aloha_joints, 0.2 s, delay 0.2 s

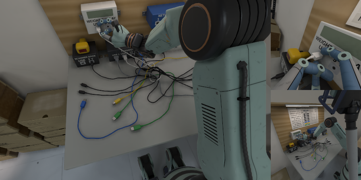R joints -2 25 102 126 63 -51, 643 206 1027, 66 75 2, 74 -66 -12, 35, tips 0 28 102, 21 10 147, -22 12 146. Torso joints 133. Base. Head -15 56. Camera 55 192 1371, 54 -14 -83, -26 -97 0
[-0.038, 0.438, 1.772, 2.198, 1.105, -0.884, 0.25, 0.000, 0.028, 0.102, 0.021, 0.010, 0.147, -0.022, 0.012, 0.146, 0.133, 0.000, 0.000, 0.000, -0.259, 0.976]

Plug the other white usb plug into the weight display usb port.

[-0.025, 0.436, 1.776, 2.188, 1.113, -0.877, 0.26, 0.000, 0.028, 0.103, 0.021, 0.019, 0.147, -0.022, 0.012, 0.146, 0.133, 0.000, 0.000, 0.000, -0.259, 0.976]
